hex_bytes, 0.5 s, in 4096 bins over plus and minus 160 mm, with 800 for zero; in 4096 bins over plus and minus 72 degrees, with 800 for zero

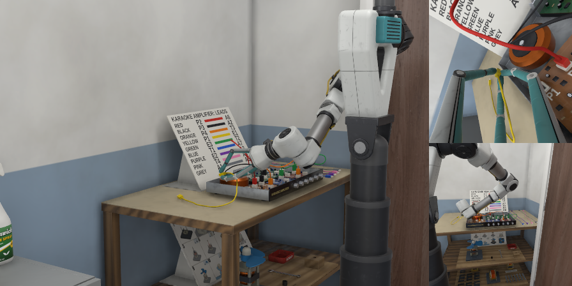R 31 431 2138, -73 48 48, 40 88 -26, 5, tips 0 -17 198, 5 2 198, -4 2 199. Base. Camera 1345, 0 15 99, 100 0 0

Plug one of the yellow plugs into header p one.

80678D7AD78D7F7869EF08008857CD7687AB7AB8A17AA7A9800800800
